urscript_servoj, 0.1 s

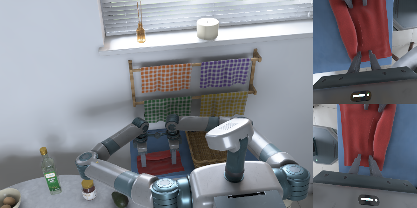R joints 80 -4 -87 74 79 -91 -12, 594 147 14, 0 0 -100, 100 -1 0, 30. L joints 73 51 -77 103 79 -92 -39, 597 310 14, 1 0 -100, -100 0 -1, 30. Torso joints 616. Base. Camera -752 311 1364, 81 -5 -58, -10 -99 -5
servoj([1.3887, -0.0674, -1.5178, 1.2993, 1.3728, -1.5797, -0.2051]) # right
rq_move(195) # right
servoj([1.2678, 0.8829, -1.3439, 1.7988, 1.3762, -1.5983, -0.6834]) # left
rq_move(195) # left
set_torso([0.616])
set_base([0.000, 0.000, 0.0000])

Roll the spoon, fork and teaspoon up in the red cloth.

servoj([1.3866, -0.0682, -1.5191, 1.2949, 1.3726, -1.5787, -0.2083]) # right
rq_move(194) # right
servoj([1.2714, 0.8671, -1.3450, 1.7663, 1.3804, -1.6044, -0.7000]) # left
set_base([0.000, 0.000, 0.0005])
